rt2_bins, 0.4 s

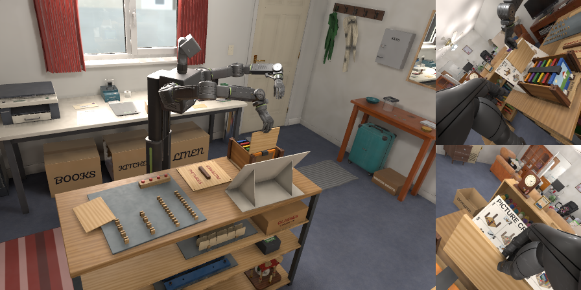R 663 -152 315, 0 3 -100, 86 -51 -1, 2, tips 13 31 105, 17 46 106, 3 45 106, -10 43 102, -24 40 92. L 617 320 358, 8 -19 -98, -37 91 -21, 81, tips 13 10 103, 18 -89 104, 3 -90 105, -11 -90 102, -24 -88 86. Base. Camera 894 -1765 1079, -26 83 -48, 93 35 9

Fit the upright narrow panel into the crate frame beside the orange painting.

0 141 149 120 128 128 127 255 128 128 128 128 128 128 128 128 128 128 128 128 128 128 128 128 129 128 128 128 128 0 128 128 128 128 128 128 128 128 128 128 128 128 128 128 128 128 128 128
